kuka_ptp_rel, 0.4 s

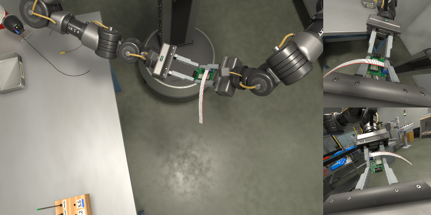R joints 23 55 -56 123 -4 -2 -124, 463 -123 189, 50 86 -12, 85 -52 -13, 39. L joints 80 5 -88 68 -63 36 -138, 480 -95 188, -47 -62 -63, -85 51 14, 39. Torso joints 832. Camera 780 -297 961, -27 6 -96, 22 98 0

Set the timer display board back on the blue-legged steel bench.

R: GRIP(0.0)
L: PTP_REL {A1 0.07, A2 0.06, A3 0.05, A4 0.26, A5 -0.06, A6 -0.20, A7 0.15}
L: GRIP(58.4)
